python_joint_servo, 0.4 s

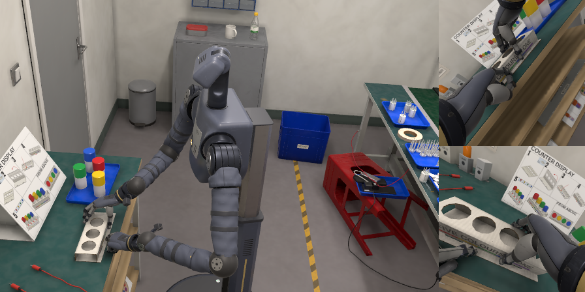R joints 17 16 -57 103 -23 -72 80, 495 -21 32, 29 15 -95, 94 -23 25, 80, tips 15 1 126, 21 98 127, 4 95 126, -12 96 122, -28 95 107. L joints 3 41 -43 107 30 -25 2, 428 105 -11, 23 -22 -95, -69 65 -32, 0, tips 33 -78 95, 29 -110 121, 5 -40 64, -10 -38 59, -22 -37 54. Torso joints 824. Base. Camera 428 1483 1342, -22 -82 -53, -97 22 7
right.servo_j([0.302, 0.287, -1.001, 1.797, -0.399, -1.264, 1.393])
right.gripper.move(0.080)
right.move_thumb(0.015, 0.001, 0.126)
right.move_index(0.021, 0.098, 0.127)
right.move_middle(0.004, 0.095, 0.126)
right.move_ring(-0.012, 0.096, 0.122)
right.move_little(-0.028, 0.095, 0.107)
left.servo_j([0.056, 0.712, -0.751, 1.868, 0.529, -0.435, 0.032])
left.gripper.move(0.000)
left.move_thumb(0.033, -0.078, 0.095)
left.move_index(0.029, -0.110, 0.121)
left.move_middle(0.005, -0.040, 0.064)
left.move_ring(-0.010, -0.038, 0.059)
left.move_little(-0.022, -0.037, 0.054)
torso.move(0.824)
base.move(0.000, 0.000, 0.000)

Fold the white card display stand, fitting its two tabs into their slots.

right.servo_j([0.301, 0.277, -1.009, 1.758, -0.425, -1.241, 1.407])
right.gripper.move(0.065)
right.move_thumb(0.015, 0.016, 0.127)
right.move_index(0.021, 0.088, 0.129)
right.move_middle(0.004, 0.090, 0.126)
right.move_ring(-0.011, 0.093, 0.122)
right.move_little(-0.028, 0.096, 0.107)
left.servo_j([0.078, 0.695, -0.767, 1.841, 0.526, -0.494, 0.029])
left.move_index(0.027, -0.090, 0.126)
left.move_middle(0.005, -0.040, 0.065)
left.move_little(-0.022, -0.037, 0.055)
torso.move(0.823)
